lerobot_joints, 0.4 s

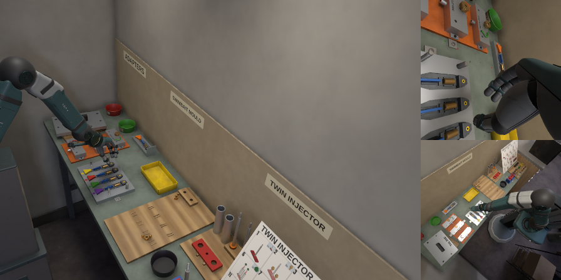R joints 70 31 123 -14 -29, 232 -493 101, -23 -21 -95, 67 -74 0, 34, tips 15 22 124, 21 71 125, 4 72 125. Torso joints 628. Base. Camera -929 -78 1069, 63 -53 -57, -58 -81 12
{"j1.pos": 70.4, "j2.pos": 30.8, "j3.pos": 122.6, "j4.pos": -14.2, "j5.pos": -28.7, "grip.pos": 36, "thumb_x.pos": 14.9, "thumb_y.pos": 22.2, "thumb_z.pos": 124.4, "index_x.pos": 21.0, "index_y.pos": 71.2, "index_z.pos": 125.3, "middle_x.pos": 3.8, "middle_y.pos": 71.6, "middle_z.pos": 125.1, "t1.pos": 628.4, "forward.pos": 0.0, "left.pos": 0.0, "turn_left.pos": 0.0}

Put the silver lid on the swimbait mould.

{"j1.pos": 61.1, "j2.pos": 34.7, "j3.pos": 114.2, "j4.pos": -9.7, "j5.pos": -28.6, "grip.pos": 36, "thumb_x.pos": 15.4, "thumb_y.pos": 22.3, "thumb_z.pos": 124.9, "index_x.pos": 20.9, "index_y.pos": 72.0, "index_z.pos": 125.7, "middle_x.pos": 3.9, "middle_y.pos": 71.2, "middle_z.pos": 125.2, "t1.pos": 628.4, "forward.pos": 0.0, "left.pos": 0.0, "turn_left.pos": 0.0}
